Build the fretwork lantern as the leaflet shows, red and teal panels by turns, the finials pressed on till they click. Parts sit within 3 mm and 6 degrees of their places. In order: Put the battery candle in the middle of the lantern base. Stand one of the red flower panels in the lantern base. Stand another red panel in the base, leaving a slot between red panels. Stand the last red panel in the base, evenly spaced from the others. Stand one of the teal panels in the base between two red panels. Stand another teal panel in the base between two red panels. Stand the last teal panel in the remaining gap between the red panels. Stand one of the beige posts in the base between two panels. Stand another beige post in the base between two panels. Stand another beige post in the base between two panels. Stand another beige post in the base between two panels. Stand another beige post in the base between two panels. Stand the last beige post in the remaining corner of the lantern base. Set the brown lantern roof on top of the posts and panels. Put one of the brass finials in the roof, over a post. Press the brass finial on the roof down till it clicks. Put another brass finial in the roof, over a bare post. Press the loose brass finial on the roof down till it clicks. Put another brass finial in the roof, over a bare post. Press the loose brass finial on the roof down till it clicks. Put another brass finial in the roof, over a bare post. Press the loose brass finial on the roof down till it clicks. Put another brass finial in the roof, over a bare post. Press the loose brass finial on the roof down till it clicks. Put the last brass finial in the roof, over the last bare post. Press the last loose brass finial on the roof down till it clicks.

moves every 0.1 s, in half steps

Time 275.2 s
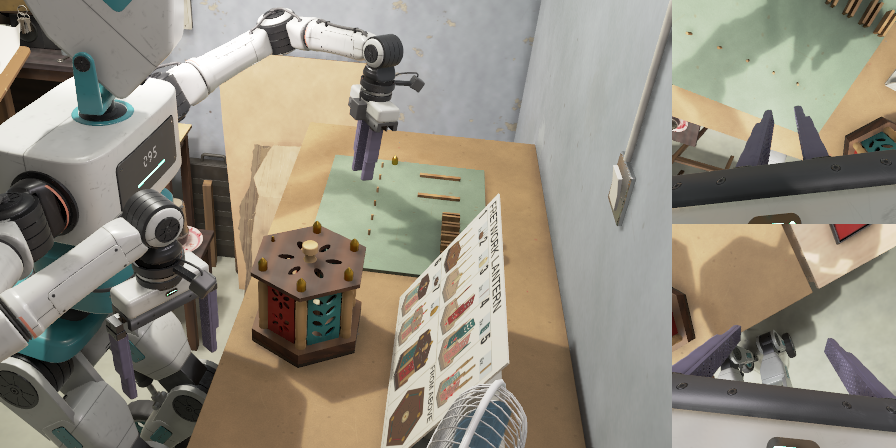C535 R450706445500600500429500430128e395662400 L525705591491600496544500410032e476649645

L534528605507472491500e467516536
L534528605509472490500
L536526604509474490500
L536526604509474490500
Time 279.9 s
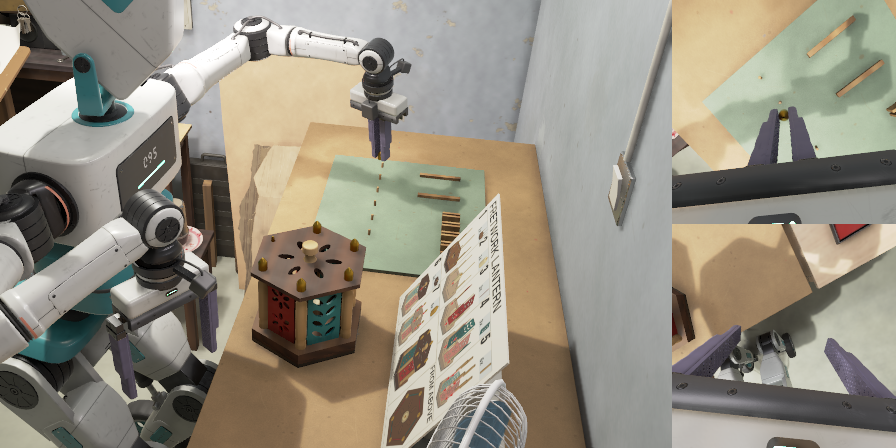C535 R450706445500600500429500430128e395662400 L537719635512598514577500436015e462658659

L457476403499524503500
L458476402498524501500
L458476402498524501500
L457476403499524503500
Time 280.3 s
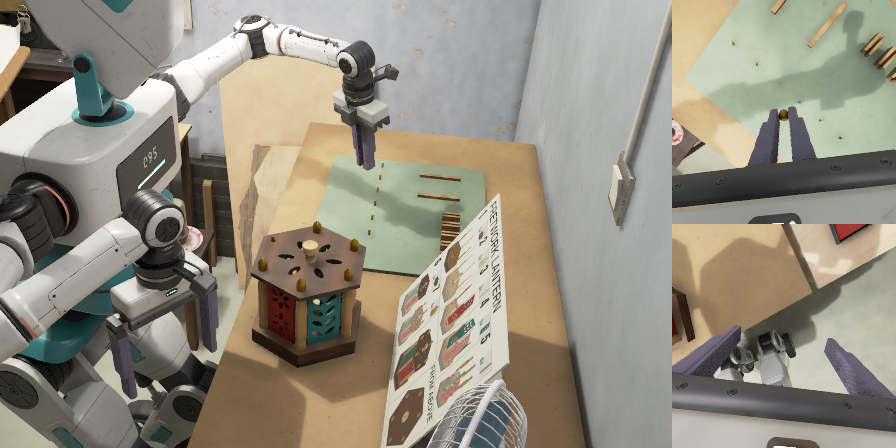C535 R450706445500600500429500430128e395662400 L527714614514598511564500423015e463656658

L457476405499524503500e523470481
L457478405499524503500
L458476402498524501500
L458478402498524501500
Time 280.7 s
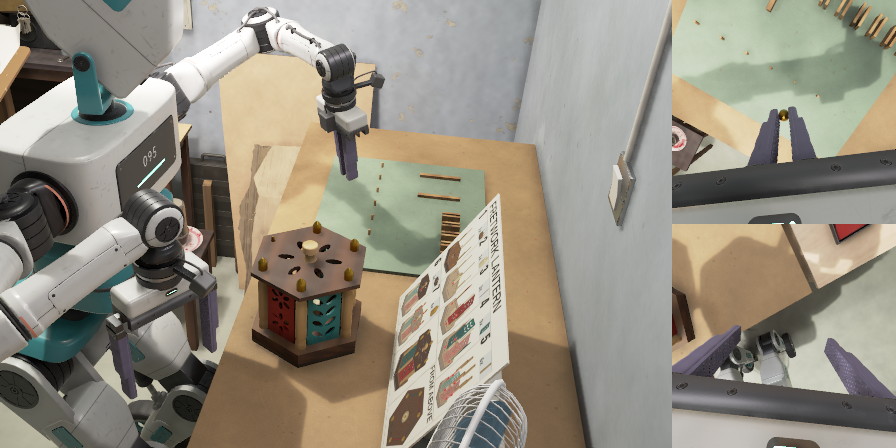C535 R450706445500600500429500430128e395662400 L517708594516598509549500413015e469650652

L457476405498524501500
L457476405498524501500e535460452
L458476402498524501500
L459476404499524503500
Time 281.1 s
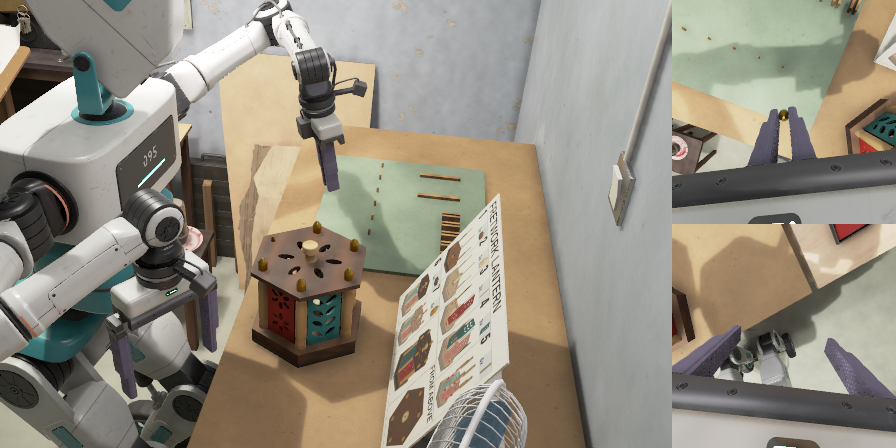C535 R450706445500600500429500430128e395662400 L507703573517598506532500405015e477642641

L457476405499524503500
L457476405498524501500
L457476405500524500500e526460424
L459476404500524500500e522460419
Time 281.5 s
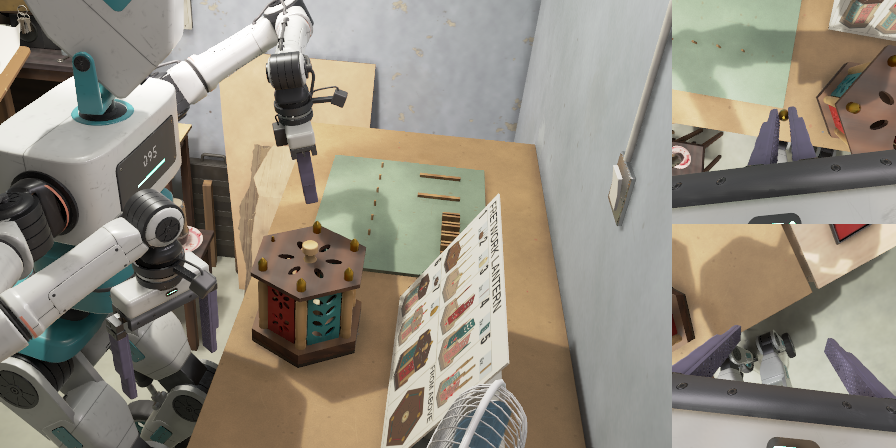C535 R450706445500600500429500430128e395662400 L497698552517598503514501401015e484634625

L459476404498524501500e518464418
L457476405498524501500
L458478407498524501500
L461488414498522501500
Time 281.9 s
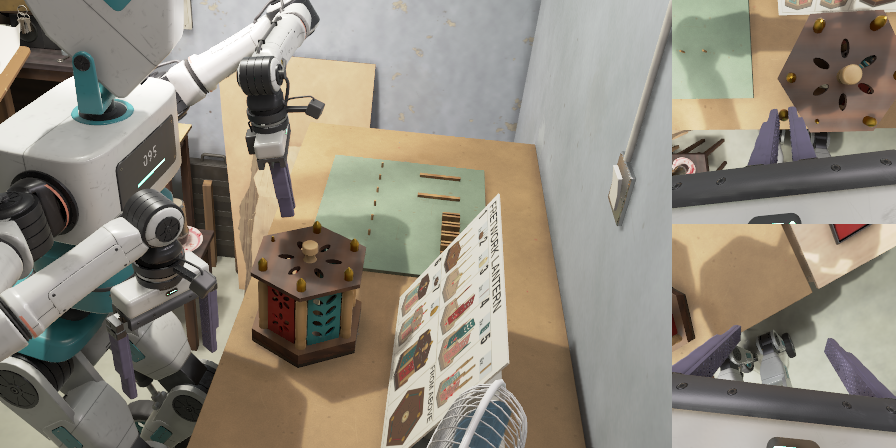C535 R450706445500600500429500430128e395661400 L487693532517598500496501400015e487627606

L468498429498518501500
L481510456498512501500
L493516481
L499512496
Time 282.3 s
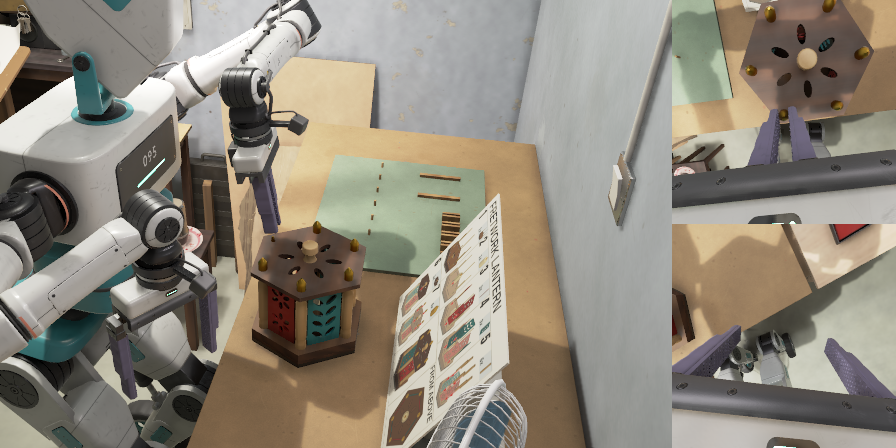C535 R450706445500600500429500430128e395661400 L482694521517599498487500401015e488626596

hold
L500502500
hold
hold
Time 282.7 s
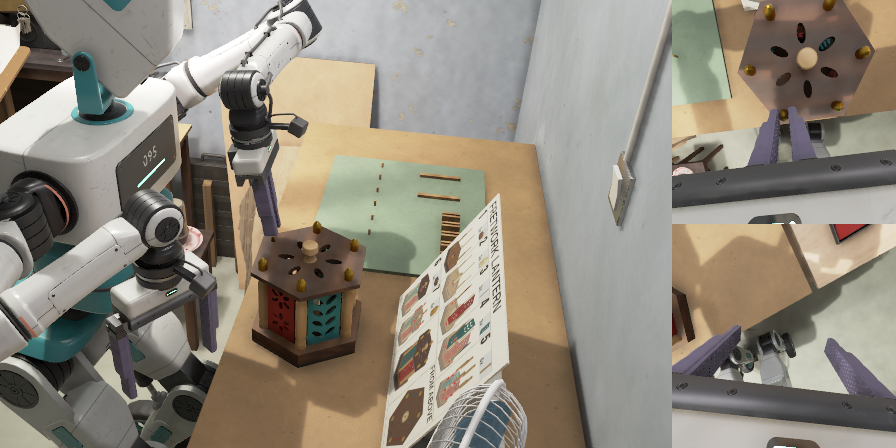C535 R450706445500600500429500430128e395661400 L482695521517599498487500401015e488627596

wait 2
L500502500
L502504499
L500508500
L500510500
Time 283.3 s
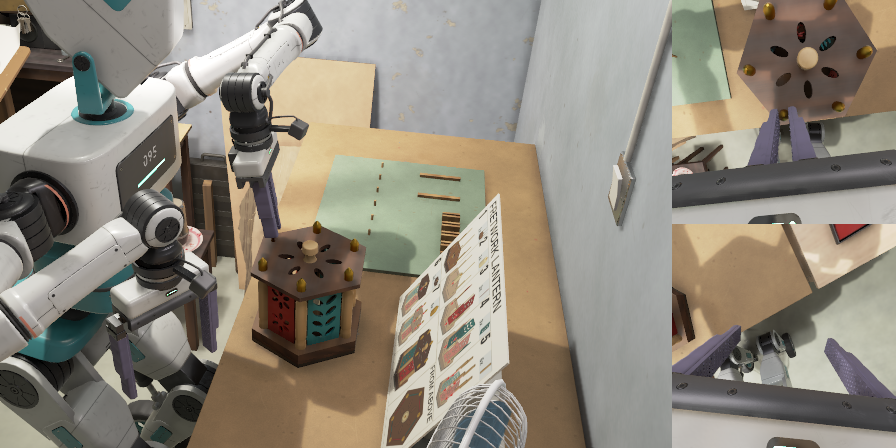C535 R450706445500600500429500430128e395661400 L482696521517599498487500401015e488627596

L500510500
L500510500
L500510500e497496497
L500508500
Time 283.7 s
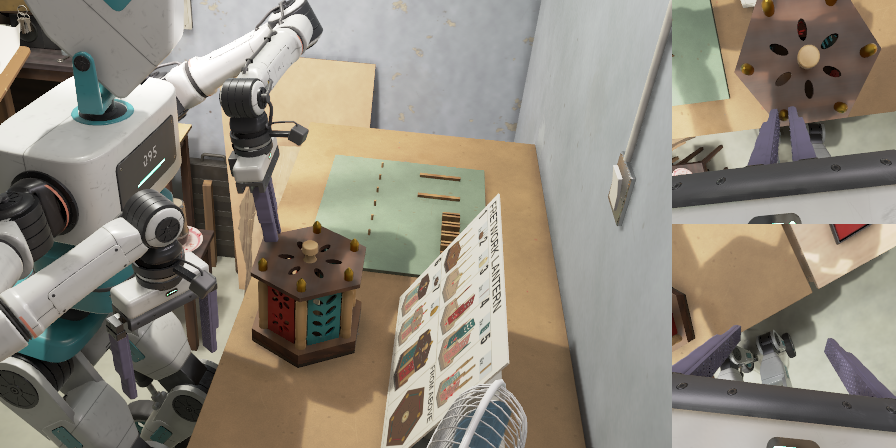C535 R450706445500600500429500430128e395662400 L482698521517599498487500401015e488627596

L500508500499500498500
hold
L500506500
hold
hold
L500500500500500500500
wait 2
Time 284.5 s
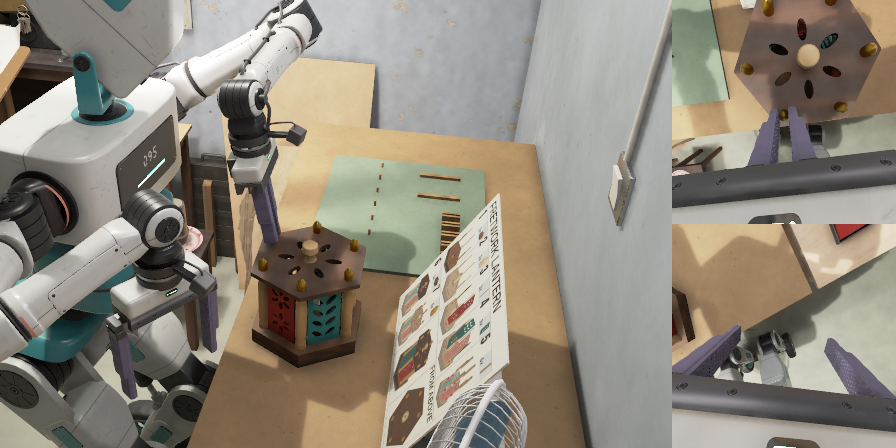C535 R450706445500600500429500430128e395662400 L482699521518598498487500401015e488627596

hold
L500500500500500500510
L500500500500500500506
hold
hold
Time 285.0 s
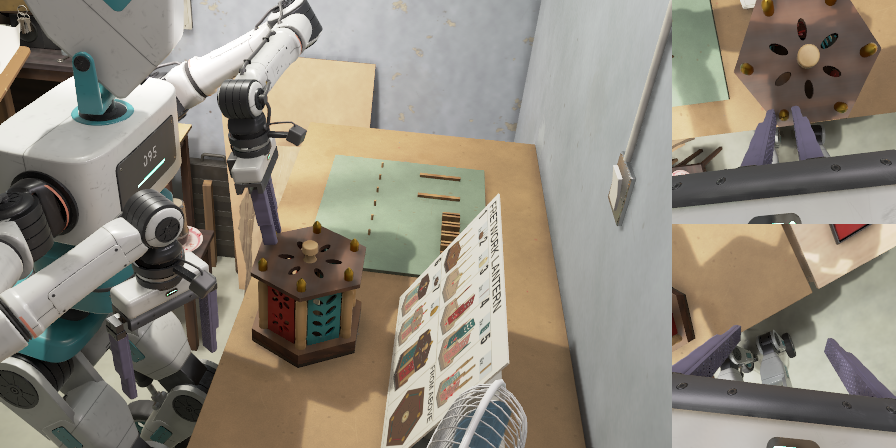C535 R450706445500600500429500430128e395662400 L482699521518598498487500401021e488627596

L500494500
L502482499501500502500
L502470499
L500470500
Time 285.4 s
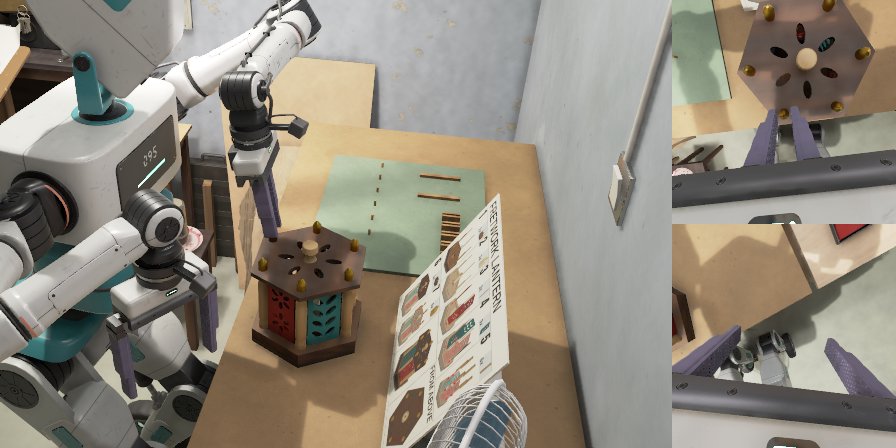C535 R450706445500600500429500430128e395662400 L482694521517599498487500401021e487626596

L500478500
L500488500
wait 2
L500502500500500500479
hold
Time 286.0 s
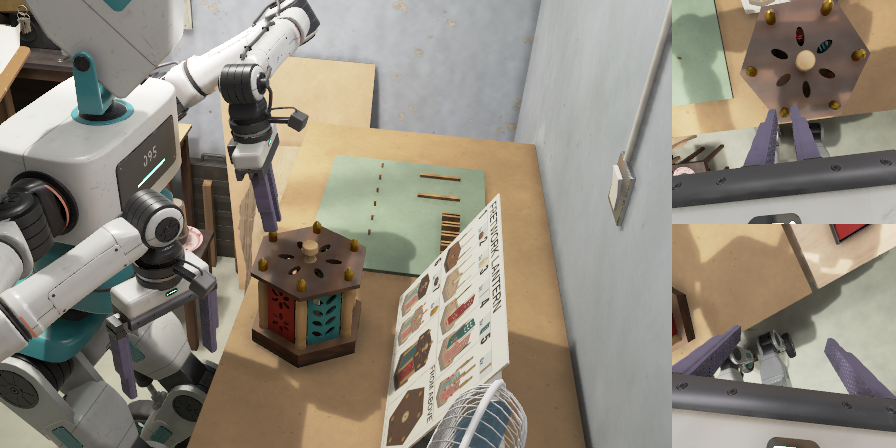C535 R450706445500600500429500430128e395662400 L482692521517598498487500401021e487625596

hold
hold
hold
hold
L500502500
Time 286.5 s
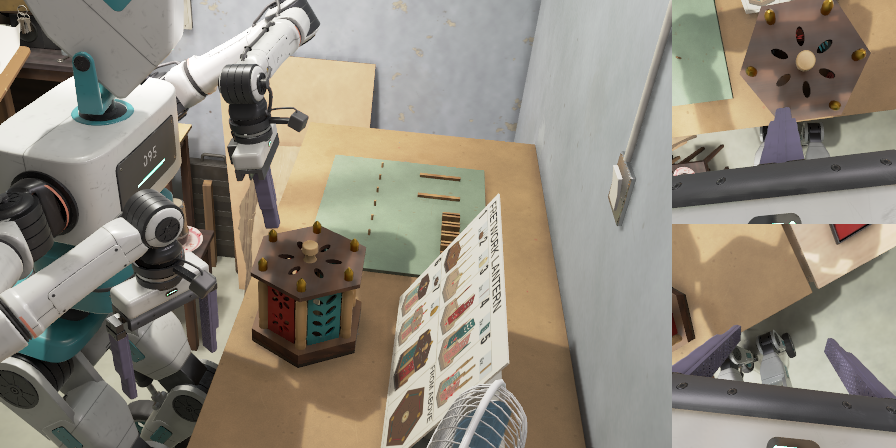C535 R450706445500600500429500430128e395662400 L482692521517598498487500401000e487625596

L500508500
L500516500
L500518500
L500518500
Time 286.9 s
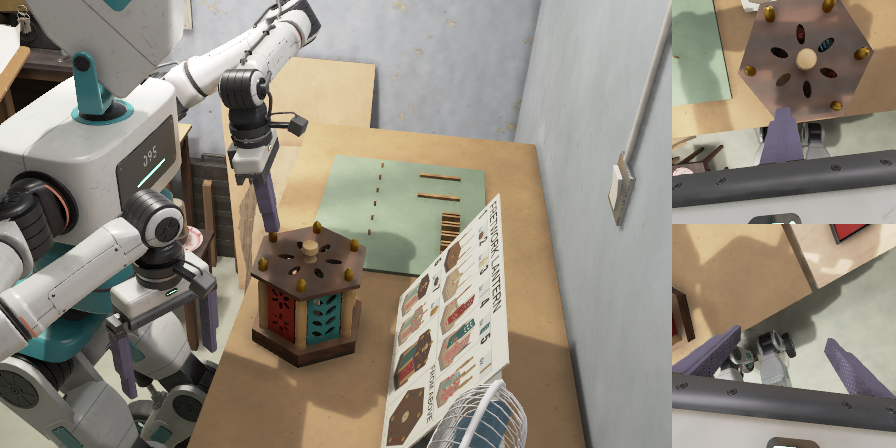C535 R450706445500600500429500430128e395662400 L482694521517598498487500401000e487626596

L500524500
L502526499
L502526499
hold
hold
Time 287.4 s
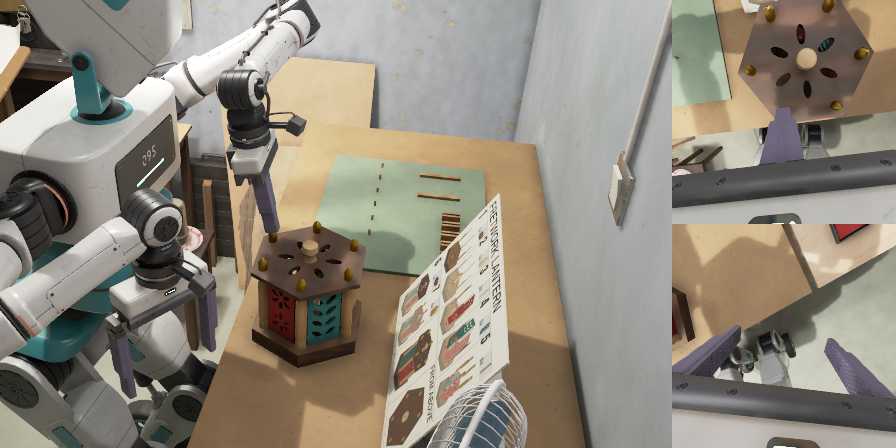C535 R450706445500600500429500430128e395662400 L482694521518598497487500401000e487626596

L502502499
L499476496501500502540
L480452482500500500540e483470483
L454440470500500500540
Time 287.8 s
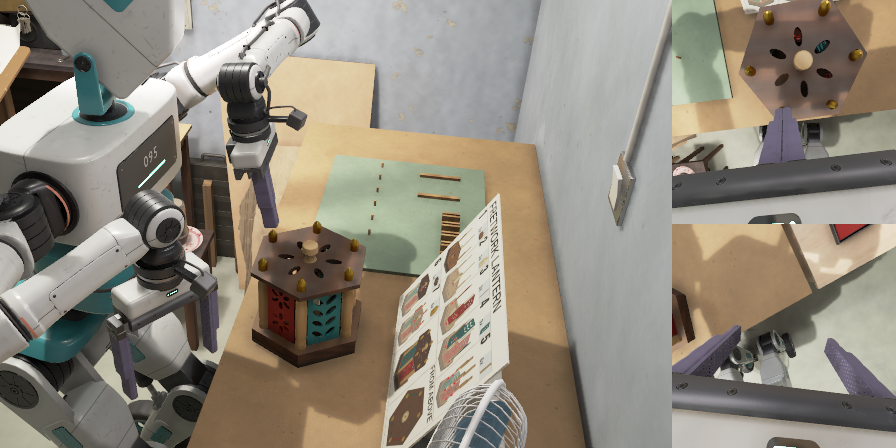C535 R450706445500600500429500430128e395662400 L481689520517598498487500401010e486623594

L436448456500500500540
L429460450500500500540
L432470451500500500540
L439478459500502500529
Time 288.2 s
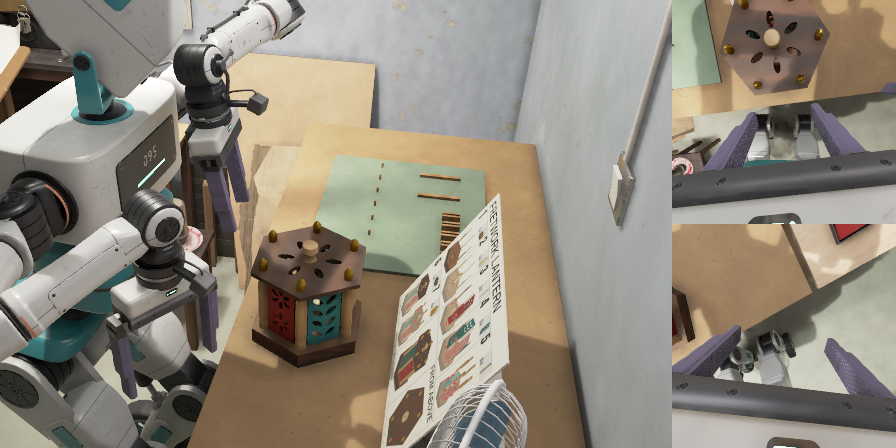C535 R450706445500600500429500430128e395661400 L466680510518598498487500401090e479616582

L459492471
L476500483
L489504494
hold
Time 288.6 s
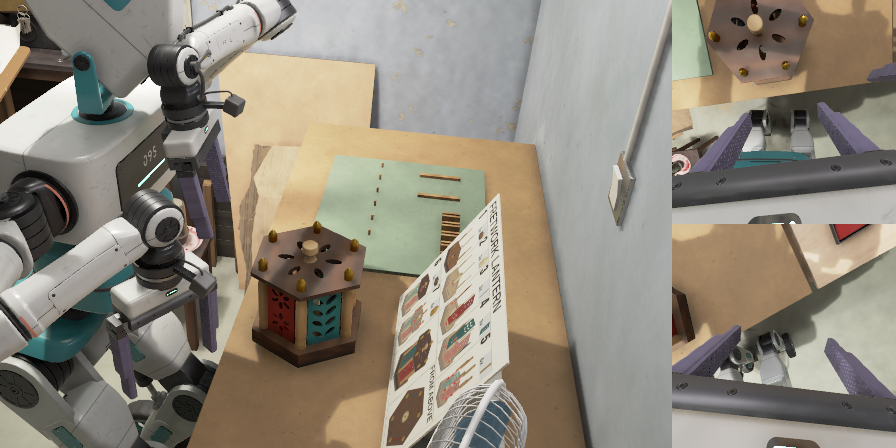C535 R450706445500600500429500430128e395661400 L459679506518598498487501401100e476614577

hold
hold
hold
hold
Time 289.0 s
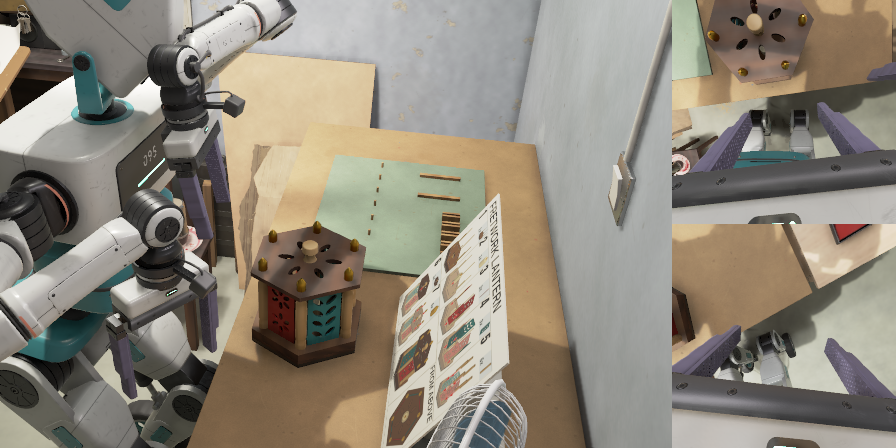C535 R450706445500600500429500430128e395661400 L459679506518598498487500401100e476614577

hold
hold
hold
hold
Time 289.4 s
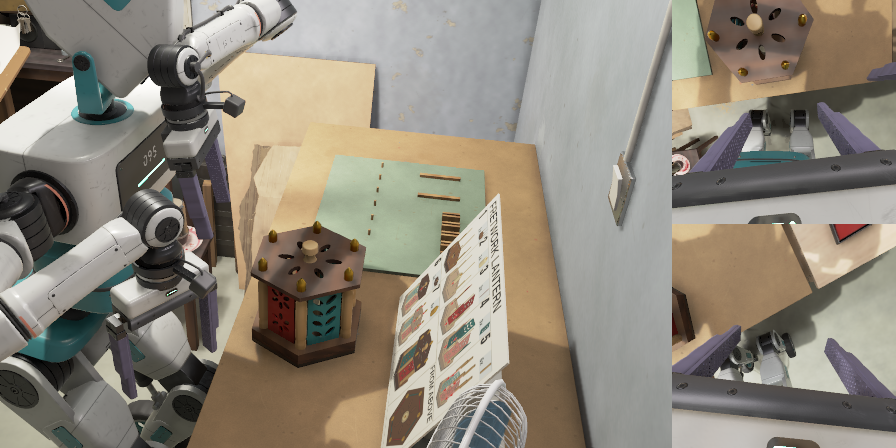C535 R450706445500600500429500430128e395661400 L459679506518598498487500401100e476614577

done
